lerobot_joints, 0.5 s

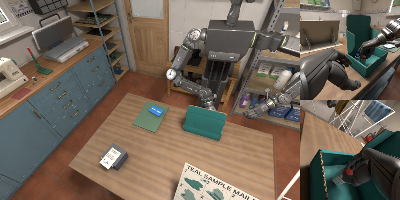R joints 25 26 -61 105 15 -51 27, 453 18 927, 13 11 -98, 75 64 17, 17, tips 13 24 104, 18 53 105, 3 55 105, -10 48 102, -23 50 91. L joints 88 75 -134 115 14 15 95, 381 196 1004, -19 -65 -73, -91 40 -12, 48, tips 13 -9 104, 18 -70 106, 3 -70 105, -10 -70 102, -23 -72 92. Torso joints 877. Base. Camera 1181 -107 1832, -64 -29 -71, -33 94 -9
{"right_j1.pos": 25.4, "right_j2.pos": 25.8, "right_j3.pos": -60.6, "right_j4.pos": 105.2, "right_j5.pos": 15.2, "right_j6.pos": -51.5, "right_j7.pos": 26.9, "right_grip.pos": 21, "right_thumb_x.pos": 12.7, "right_thumb_y.pos": 24.4, "right_thumb_z.pos": 104.4, "right_index_x.pos": 17.8, "right_index_y.pos": 52.8, "right_index_z.pos": 104.7, "right_middle_x.pos": 2.9, "right_middle_y.pos": 55.0, "right_middle_z.pos": 105.5, "right_ring_x.pos": -10.3, "right_ring_y.pos": 48.0, "right_ring_z.pos": 102.3, "right_little_x.pos": -23.0, "right_little_y.pos": 50.3, "right_little_z.pos": 91.4, "left_j1.pos": 88.1, "left_j2.pos": 74.8, "left_j3.pos": -134.3, "left_j4.pos": 114.8, "left_j5.pos": 13.9, "left_j6.pos": 14.6, "left_j7.pos": 94.9, "left_grip.pos": 60, "left_thumb_x.pos": 12.9, "left_thumb_y.pos": -9.0, "left_thumb_z.pos": 104.4, "left_index_x.pos": 17.7, "left_index_y.pos": -69.7, "left_index_z.pos": 105.6, "left_middle_x.pos": 3.4, "left_middle_y.pos": -69.7, "left_middle_z.pos": 105.0, "left_ring_x.pos": -10.5, "left_ring_y.pos": -70.3, "left_ring_z.pos": 102.1, "left_little_x.pos": -23.1, "left_little_y.pos": -72.1, "left_little_z.pos": 91.9, "t1.pos": 877.2, "forward.pos": 0.0, "left.pos": 0.0, "turn_left.pos": 0.0}

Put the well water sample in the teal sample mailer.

{"right_j1.pos": 24.7, "right_j2.pos": 25.6, "right_j3.pos": -60.8, "right_j4.pos": 103.2, "right_j5.pos": 14.5, "right_j6.pos": -49.3, "right_j7.pos": 26.7, "right_grip.pos": 2, "right_thumb_x.pos": 12.7, "right_thumb_y.pos": 35.9, "right_thumb_z.pos": 100.7, "right_index_x.pos": 17.4, "right_index_y.pos": 48.1, "right_index_z.pos": 103.2, "right_middle_x.pos": 3.8, "right_middle_y.pos": 48.0, "right_middle_z.pos": 102.6, "right_ring_x.pos": -10.3, "right_ring_y.pos": 48.0, "right_ring_z.pos": 102.3, "right_little_x.pos": -23.0, "right_little_y.pos": 50.2, "right_little_z.pos": 91.4, "left_j1.pos": 88.1, "left_j2.pos": 74.7, "left_j3.pos": -134.3, "left_j4.pos": 114.7, "left_j5.pos": 13.9, "left_j6.pos": 14.6, "left_j7.pos": 95.0, "left_grip.pos": 60, "left_thumb_x.pos": 12.7, "left_thumb_y.pos": -8.2, "left_thumb_z.pos": 104.4, "left_index_x.pos": 17.7, "left_index_y.pos": -69.7, "left_index_z.pos": 105.6, "left_middle_x.pos": 3.0, "left_middle_y.pos": -69.6, "left_middle_z.pos": 105.0, "left_ring_x.pos": -10.4, "left_ring_y.pos": -70.4, "left_ring_z.pos": 102.1, "left_little_x.pos": -23.0, "left_little_y.pos": -71.3, "left_little_z.pos": 91.8, "t1.pos": 877.1, "forward.pos": 0.0, "left.pos": 0.1, "turn_left.pos": 0.0}
